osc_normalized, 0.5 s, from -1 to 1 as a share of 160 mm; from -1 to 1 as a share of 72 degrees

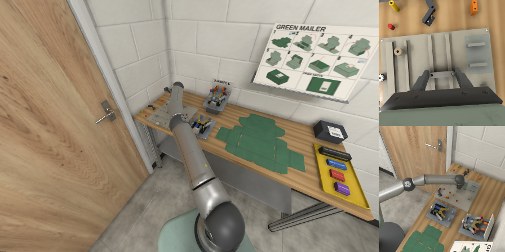R 828 -33 22, 28 24 -93, 65 -76 0, 65. Base. Head -21 44. Camera 9 121 627, 67 -26 -69, -36 -93 0

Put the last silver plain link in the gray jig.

[-0.209, -0.130, 0.192, 0.001, -0.001, 0.060, 0.01, 0.000, 0.000, 0.000, 0.000, 0.000]
